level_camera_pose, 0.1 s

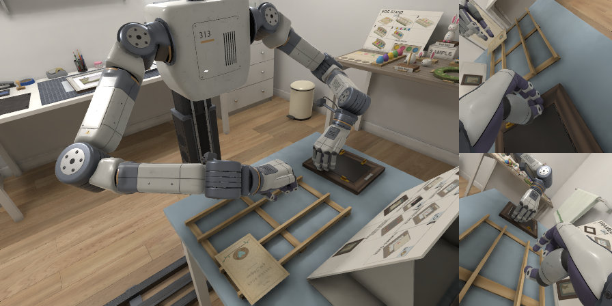R 97 462 490, 32 92 22, 76 -38 52, 18, tips 15 23 124, 15 70 125, 7 43 74, -10 40 66, -21 39 60. L 267 543 690, 0 100 0, 78 0 63, 0, tips 15 -41 123, 21 -53 125, 4 -54 125, -13 -49 122, -28 -51 110. Base. Camera 571, -4 57 82, 100 7 0
R524616372532592522576462552018t500500500i500500500m500500500r500500500l500500500 L567636422500600500578500563000t500500500i500500500m500500500r500500500l500500500 B500500500

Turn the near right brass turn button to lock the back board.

L566636422500600500572500569000t503476488i499511495m501509496
